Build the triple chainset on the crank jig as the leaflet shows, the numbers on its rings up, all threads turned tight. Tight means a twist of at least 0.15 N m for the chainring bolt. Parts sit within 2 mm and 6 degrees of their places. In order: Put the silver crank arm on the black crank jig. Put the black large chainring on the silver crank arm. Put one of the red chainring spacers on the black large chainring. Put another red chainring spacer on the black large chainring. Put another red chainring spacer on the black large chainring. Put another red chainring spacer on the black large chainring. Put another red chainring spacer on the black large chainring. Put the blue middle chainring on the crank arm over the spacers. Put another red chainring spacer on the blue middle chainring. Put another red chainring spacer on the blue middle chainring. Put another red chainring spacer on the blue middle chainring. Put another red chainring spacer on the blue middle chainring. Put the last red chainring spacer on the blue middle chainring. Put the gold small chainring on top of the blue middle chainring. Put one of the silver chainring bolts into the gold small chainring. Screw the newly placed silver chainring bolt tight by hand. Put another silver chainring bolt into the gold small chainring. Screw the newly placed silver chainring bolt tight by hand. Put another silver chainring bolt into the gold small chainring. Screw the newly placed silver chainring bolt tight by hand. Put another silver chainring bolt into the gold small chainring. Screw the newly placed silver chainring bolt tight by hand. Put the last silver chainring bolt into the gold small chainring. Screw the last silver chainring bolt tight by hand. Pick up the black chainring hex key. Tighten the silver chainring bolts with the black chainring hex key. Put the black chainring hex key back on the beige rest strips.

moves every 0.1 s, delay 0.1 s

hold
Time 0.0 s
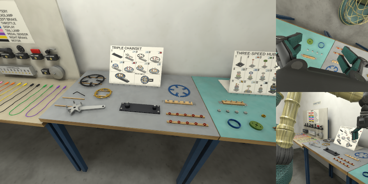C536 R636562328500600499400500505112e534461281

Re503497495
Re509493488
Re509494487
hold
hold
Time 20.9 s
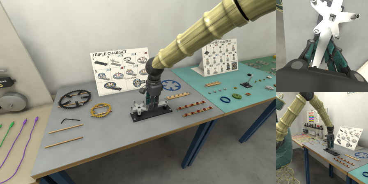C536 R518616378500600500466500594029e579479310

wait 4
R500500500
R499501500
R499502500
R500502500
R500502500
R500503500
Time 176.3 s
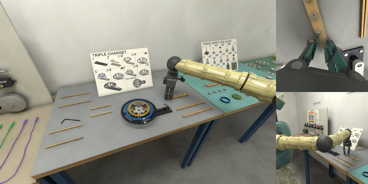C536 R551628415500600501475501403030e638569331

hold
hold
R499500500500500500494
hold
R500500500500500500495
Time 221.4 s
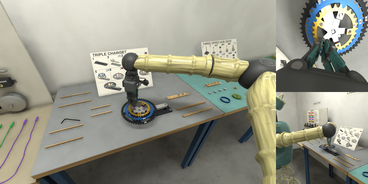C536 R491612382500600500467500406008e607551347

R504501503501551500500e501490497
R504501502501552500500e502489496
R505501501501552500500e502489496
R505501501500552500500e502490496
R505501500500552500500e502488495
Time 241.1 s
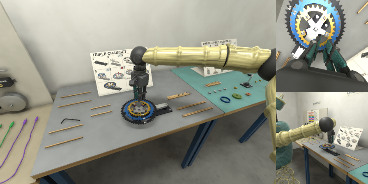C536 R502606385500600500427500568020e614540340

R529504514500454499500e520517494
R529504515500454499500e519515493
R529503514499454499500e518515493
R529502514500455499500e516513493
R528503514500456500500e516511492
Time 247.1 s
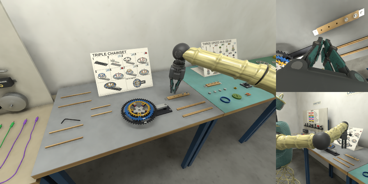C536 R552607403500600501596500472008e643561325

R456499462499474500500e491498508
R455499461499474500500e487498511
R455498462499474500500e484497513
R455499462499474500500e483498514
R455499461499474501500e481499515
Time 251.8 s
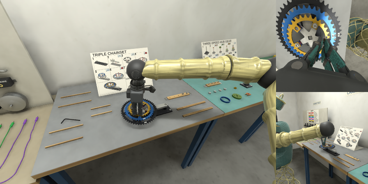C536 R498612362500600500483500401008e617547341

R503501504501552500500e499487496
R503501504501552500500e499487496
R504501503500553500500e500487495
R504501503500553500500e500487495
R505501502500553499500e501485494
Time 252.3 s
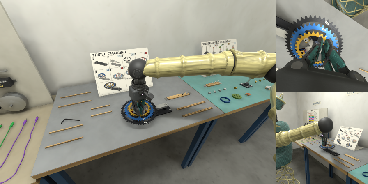C536 R499612364499600500408499460008e617540339

R505501501501553499500e500485494
R505501499501552500500e501485493
R505501498501552500500e501485493
R504501498500553500500e499484493
R504500497500552500500e498483493
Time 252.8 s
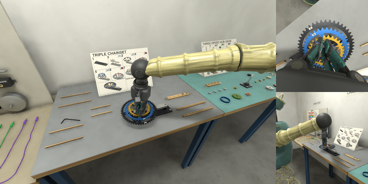C536 R502612364500600500416500555008e617532335

R503500497500545500500e498485494
R502500498500535500500
R501501499500521500500
R500501500500508499500
R500501500
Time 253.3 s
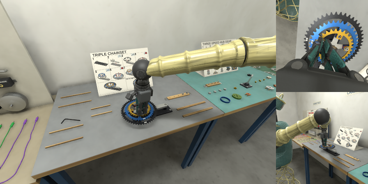C536 R503612362500600500466500594008e617525332

hold
R500501500500499500510
R500500501500491500506e502507502
R499500502500479500500
R498500503500465499500e501513506
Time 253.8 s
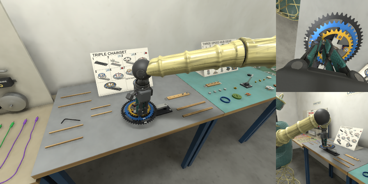C536 R503612363500600500457500590014e617525332

R496498503500454499500e501515507
R496499503500449500500e501516507
R496499502500448500500e501516507
R495499501500447500500e500516507
R495500500500447500500e499516507
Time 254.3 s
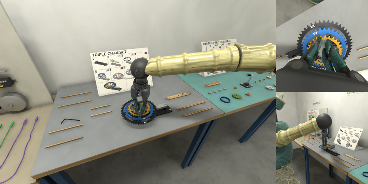C536 R501611364500600500403500524014e617533336

R495500500500447499500e498514507
R495500499500448499500e498512506
R495501497499448500500e498514506
R496500496499448500500e500514505
R497500496500447500500e500512504
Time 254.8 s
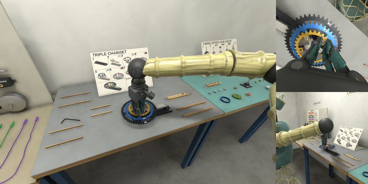C536 R499612363500600500427500432014e617541339

R497500496500448500500e500512504
R498500495500448500500e500514504
R499500495500447500500e501513503
R501500495500447499500e502511502
R501500496500448499500e502512502
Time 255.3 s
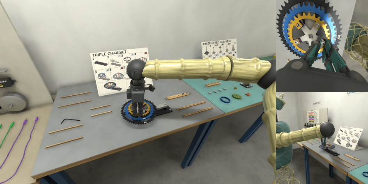C536 R498612361500600500517500401014e617548341

R501500496499447500500e504511501
R503501496499448500500e503512501
R504500497500449500500e505512500
R504500497500449500500e503511500
R504500498500449500500e503511500
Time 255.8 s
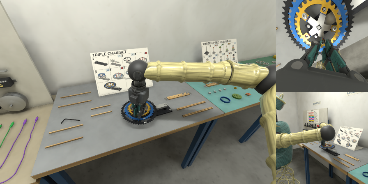C536 R499612359500600500587500450014e619554342

R504500499500449500500e503511500
R504500500500450499500e503509500
R504501501499450499500e504510500
R503501502499453500496e503510500
R503501502500461500500
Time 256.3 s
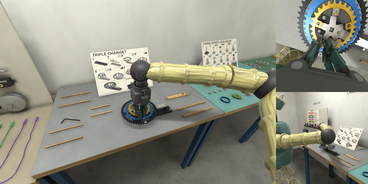C536 R502612359500600500587500550014e621560342

R502501502500472500500e501506500
R501501501500486500500
R500502500500499500490
R499501499500513499500
R498501499500526499500e498496501
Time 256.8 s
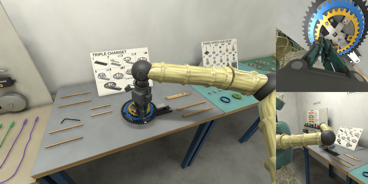C536 R503612360499600500565500576008e622562341

R497501499500539500500
R496502498500547500500e496493501
R496502499501549500500e496494501
R495501500501550500500e496492501
R495501501500552500500e495490501
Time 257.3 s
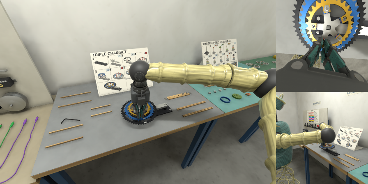C536 R501612359500600500599500515008e620558342

R495501502500553500500e497488500
R496501503501553500500e496489500
R497502503501553500500e496490500
R497501504501553500500e496490500
R498501505500553500500e497489499
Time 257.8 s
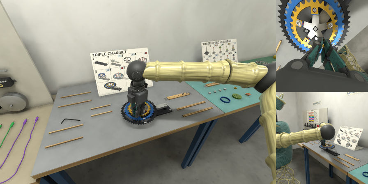C536 R498612360500600500561500421008e618553342

R499501505500553501500e497489498
R500501505501553500500e500487497
R501501505501553500500e499488497
R502501505501552500500e499489497
R503501505500553500500e498489497
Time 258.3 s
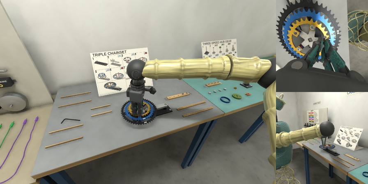C536 R498612362500600500468500405008e617547341

R504501504500553500500e500488496
R504501503501552499500e501485495
R505501502501552499500e500486495
R505501502500553500500e501486494
R505501501500552500500e501486494
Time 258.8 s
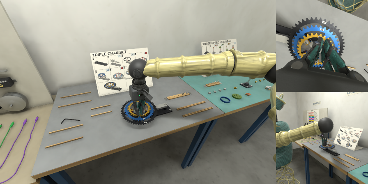C536 R500612364500600500403500474008e617540339

R505501500501552499500e500485494
R505501499501552499500e500485494
R504501498500552500500e500484493
R504501497500552500500e499484493
R503501497500552500500e498484493
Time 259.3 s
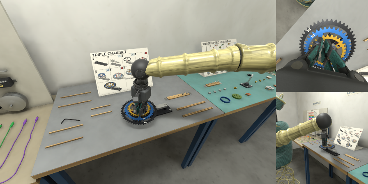C536 R502612363500600500425500566008e617532335

R502501497500544500500
R501501498500532500500e497488496
R501501499500519499500
R500501500500507499500
hold
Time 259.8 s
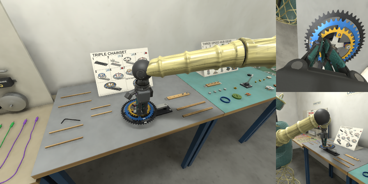C536 R503612362500600500477500597008e617525332

hold
R500501501500488500510e502507502
R499500502500474500506
R498500503500461500500e502514506
R497499504500452500500e502517507
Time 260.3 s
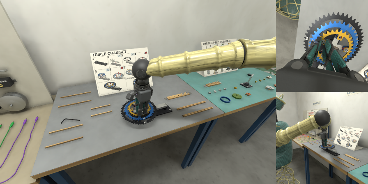C536 R503612363500600500453500588014e617527333

R496500503500448500500e501517507
R496499503500448500500e500515507
R495499501500448499500e498515508
R495500500500448499500e498514507
R495501500500447500500e499514506
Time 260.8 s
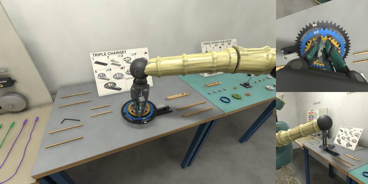C536 R501612364500600500402500520014e617536337

R495500499500448500500e499514506
R495500498500448500500e499512505
R495500497500448500500e499513505
R496500496500448500500e498514505
R497500495499447499500e501512504
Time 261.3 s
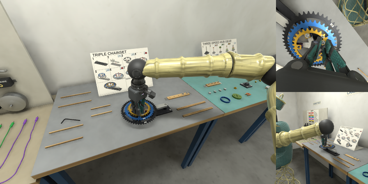C536 R498612363500600500437500422014e617543340

R498500495499447499500e500512504
R499500495500447500500e500512503
R500501495500448500500e503512502
R501500496500448500500e504511501
R502500496499448500500e503512501
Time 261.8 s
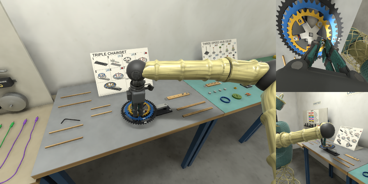C536 R498612361500600500531500405014e617550342

R503500496499448499500e503512501
R503500497500448500500e505511500
R503500497500448500500e505511500
R504500498500449500500e503510500
R504500499500449500500e505510499
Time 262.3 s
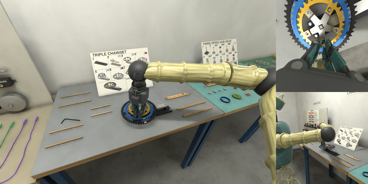C536 R500612359500600500593500463014e619556342

R504500500500449500500e503512500
R505501501500450499496e503511500
R504501501500456499500e502508500
R502501501499464500500e502507500
R502501501499477500500
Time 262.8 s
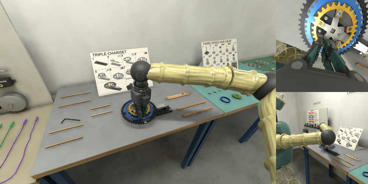C536 R502612359500600500582500557010e621561342

R501502501500490500490
R499502500500505499500
R498502499500520499500e498498501
R497502499500533500500
R496502499501544500500e497494501
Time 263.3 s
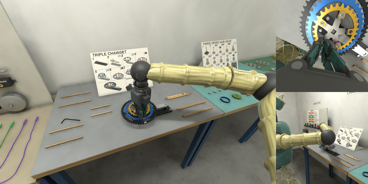C536 R502612359500600500581500559008e621562342

R495502500501550500500e497492501
R495502501500551500500e496492501
R495502501500551500500e496492501
R496502502500552500500e497490500
R496502503501554500500e497489500
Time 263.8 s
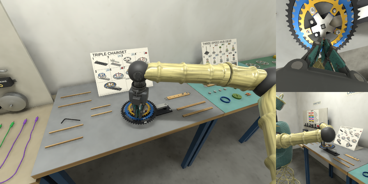C536 R500612359500600500594500467008e619557342

R497502504501555500500e496490500
R497502504500554500500e496490500
R498502505500554500500e497489499
R499502505501554500500e499488498
R500502505501554500500e499489498
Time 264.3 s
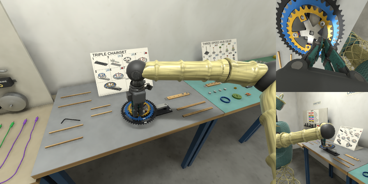C536 R498612361500600500523500403008e617551342

R501502505500554500500e498490498
R502501505500553500500e499488497
R503501505501553500500e500487496
R504501504501554499500e500487496
R504501504500554499500e500487496
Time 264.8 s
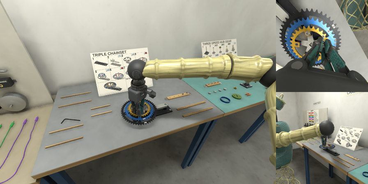C536 R499613363499600500431500427008e617545341

R505501503500554500500e501487495
R505501501501554500500e502486494
R505501500501553499500e501486494
R505501500500553499500e500485494
R505501499500553500500e501484493
